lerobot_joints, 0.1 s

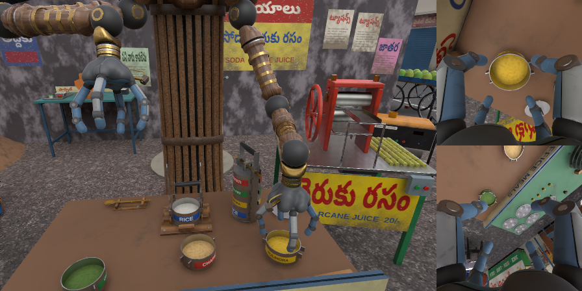R joints 57 84 -95 125 59 -80 72, 669 -222 478, 41 1 -91, 91 -4 40, 129, tips 0 -74 179, 74 0 179, 0 74 179, -74 0 179. L joints 41 29 -58 74 24 -90 95, 693 288 103, 0 0 -100, -15 -99 0, 128, tips 0 74 179, 74 0 179, 0 -74 179, -74 0 179. Torso joints 626. Base. Camera 1343 -14 680, -92 11 -37, 11 99 0
{"right_j1.pos": 57.2, "right_j2.pos": 83.6, "right_j3.pos": -95.4, "right_j4.pos": 124.8, "right_j5.pos": 59.3, "right_j6.pos": -79.7, "right_j7.pos": 72.2, "right_grip.pos": 66, "right_thumb_x.pos": 0.0, "right_thumb_y.pos": -74.3, "right_thumb_z.pos": 178.6, "right_index_x.pos": 74.1, "right_index_y.pos": -0.3, "right_index_z.pos": 179.0, "right_middle_x.pos": 0.2, "right_middle_y.pos": 74.3, "right_middle_z.pos": 178.9, "right_ring_x.pos": -74.2, "right_ring_y.pos": -0.3, "right_ring_z.pos": 178.7, "left_j1.pos": 41.1, "left_j2.pos": 29.1, "left_j3.pos": -58.2, "left_j4.pos": 74.0, "left_j5.pos": 24.3, "left_j6.pos": -89.9, "left_j7.pos": 95.2, "left_grip.pos": 66, "left_thumb_x.pos": 0.0, "left_thumb_y.pos": 74.1, "left_thumb_z.pos": 179.2, "left_index_x.pos": 74.1, "left_index_y.pos": 0.0, "left_index_z.pos": 179.0, "left_middle_x.pos": 0.0, "left_middle_y.pos": -73.8, "left_middle_z.pos": 179.0, "left_ring_x.pos": -74.1, "left_ring_y.pos": 0.0, "left_ring_z.pos": 179.0, "t1.pos": 626.2, "forward.pos": 0.0, "left.pos": 0.0, "turn_left.pos": 0.0}

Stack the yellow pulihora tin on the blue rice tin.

{"right_j1.pos": 57.2, "right_j2.pos": 83.6, "right_j3.pos": -95.4, "right_j4.pos": 124.8, "right_j5.pos": 59.3, "right_j6.pos": -79.7, "right_j7.pos": 72.1, "right_grip.pos": 66, "right_thumb_x.pos": 0.0, "right_thumb_y.pos": -73.9, "right_thumb_z.pos": 178.6, "right_index_x.pos": 74.4, "right_index_y.pos": -0.3, "right_index_z.pos": 179.0, "right_middle_x.pos": 0.2, "right_middle_y.pos": 75.0, "right_middle_z.pos": 178.9, "right_ring_x.pos": -74.9, "right_ring_y.pos": -0.3, "right_ring_z.pos": 178.7, "left_j1.pos": 40.1, "left_j2.pos": 28.7, "left_j3.pos": -57.9, "left_j4.pos": 70.8, "left_j5.pos": 23.9, "left_j6.pos": -87.0, "left_j7.pos": 94.6, "left_grip.pos": 66, "left_thumb_x.pos": 0.0, "left_thumb_y.pos": 74.0, "left_thumb_z.pos": 179.2, "left_index_x.pos": 74.4, "left_index_y.pos": 0.0, "left_index_z.pos": 179.0, "left_middle_x.pos": 0.0, "left_middle_y.pos": -74.1, "left_middle_z.pos": 179.0, "left_ring_x.pos": -74.5, "left_ring_y.pos": 0.0, "left_ring_z.pos": 179.0, "t1.pos": 626.2, "forward.pos": 0.0, "left.pos": 0.1, "turn_left.pos": 0.0}
